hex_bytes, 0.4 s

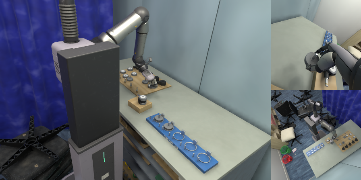R 147 631 1149, 34 93 17, 45 0 -89, 29, tips 13 10 105, 12 66 105, 5 38 52, -8 36 47. Base. Camera 763, 2 51 86, 100 -4 0

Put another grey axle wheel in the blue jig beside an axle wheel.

770C937EA83B803768D28800800800800800800800800800800800800800800800
